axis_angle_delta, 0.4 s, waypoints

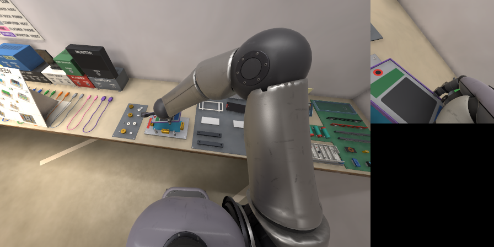R 470 84 107, 0 0 -100, 99 -10 0, 45, tips 13 0 106, 12 78 106, 5 37 53, -8 36 47. Base. Head 2 58. Camera 120 3 598, 53 2 -85, 4 -100 0

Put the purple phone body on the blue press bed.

position: 0.1 0.5 -1.6; rotation: 0.80 -0.54 0.26 0.4; gripper: 3.1; thumb: 0.0 3.4 -0.2; index: 0.2 -3.3 -0.3; middle: 0.0 0.0 0.0; ring: 0.0 0.0 0.0
